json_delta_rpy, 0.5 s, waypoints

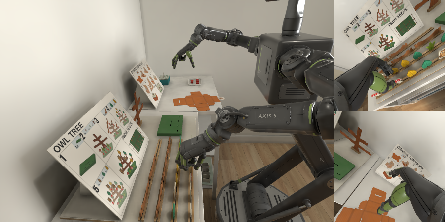R 477 -295 274, 0 0 -100, 100 8 0, 96, tips 15 -12 123, 24 105 124, 6 106 125, -10 40 66, -21 39 60. L 383 383 97, 6 0 -100, -100 -6 -6, 20, tips 15 -29 124, 24 -64 126, 7 -64 125, -10 -40 66, -22 -39 60. Base. Camera 339 877 554, 20 -87 -44, -98 -19 -7

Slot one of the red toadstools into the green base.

{"right": {"position": {"x": -0.1, "y": -0.2, "z": 0.1}, "thumb": {"thumb_x": -0.1, "thumb_y": 0.3, "thumb_z": 0.1}, "index": {"index_x": -0.4, "index_y": 0.2, "index_z": -0.1}, "middle": {"middle_x": -0.6, "middle_y": 0.0, "middle_z": 0.0}, "ring": {"ring_x": -0.1, "ring_y": 0.0, "ring_z": 0.2}, "little": {"little_x": -0.1, "little_y": 0.1, "little_z": 0.3}}, "left": {"position": {"x": 0.9, "y": 1.5, "z": -45.2}, "rotation": {"roll": 0.0, "pitch": 0.1, "yaw": -0.1}, "thumb": {"thumb_x": 0.1, "thumb_y": 0.2, "thumb_z": 0.0}, "index": {"index_x": -0.4, "index_y": -0.1, "index_z": -0.1}, "middle": {"middle_x": 0.0, "middle_y": -0.2, "middle_z": 0.1}, "ring": {"ring_x": 0.0, "ring_y": -0.1, "ring_z": 0.0}, "little": {"little_x": 0.5, "little_y": -0.2, "little_z": 0.2}}, "base": {"forward": -0.1, "left": 0.1, "turn_left": 0.0}}
